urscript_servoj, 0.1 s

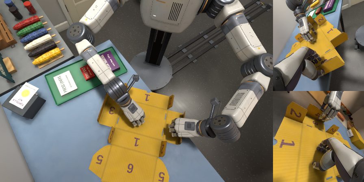R joints 72 26 -75 81 81 -58 -13, 611 -18 817, 0 0 -100, 45 89 0, 46, tips 15 16 124, 21 77 125, 4 77 125, -13 77 122, -28 79 109. L joints 82 39 -80 69 110 -75 -60, 622 195 861, 0 9 -100, -6 99 9, 31, tips 15 -20 124, 21 -67 126, 2 -65 125, -13 -66 122, -28 -69 109. Torso joints 587. Base. Camera 766 -9 1537, -36 -5 -93, -26 96 5
servoj([1.2484, 0.4610, -1.3020, 1.4222, 1.4050, -1.0123, -0.2255]) # right
rq_move(134) # right
set_thumb([0.015, 0.016, 0.124]) # right
set_index([0.021, 0.077, 0.125]) # right
set_middle([0.004, 0.077, 0.125]) # right
set_ring([-0.013, 0.077, 0.122]) # right
set_little([-0.028, 0.079, 0.109]) # right
servoj([1.4287, 0.6772, -1.3943, 1.2009, 1.9156, -1.3150, -1.0470]) # left
rq_move(172) # left
set_thumb([0.015, -0.020, 0.124]) # left
set_index([0.021, -0.067, 0.126]) # left
set_middle([0.002, -0.065, 0.125]) # left
set_ring([-0.013, -0.066, 0.122]) # left
set_little([-0.028, -0.069, 0.109]) # left
set_torso([0.587])
set_base([0.000, 0.000, 0.0000])

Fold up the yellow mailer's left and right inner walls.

servoj([1.2281, 0.4591, -1.3080, 1.4086, 1.3993, -0.9912, -0.2388]) # right
rq_move(140) # right
set_thumb([0.015, 0.020, 0.123]) # right
set_index([0.020, 0.080, 0.125]) # right
set_middle([0.004, 0.076, 0.125]) # right
servoj([1.3916, 0.6847, -1.3575, 1.1902, 1.9585, -1.2788, -1.0626]) # left
rq_move(103) # left
set_thumb([0.016, -0.004, 0.122]) # left
set_index([0.021, -0.078, 0.126]) # left
set_middle([0.004, -0.076, 0.125]) # left
set_ring([-0.013, -0.075, 0.122]) # left
set_little([-0.028, -0.078, 0.109]) # left
set_base([0.000, 0.000, 0.0003])
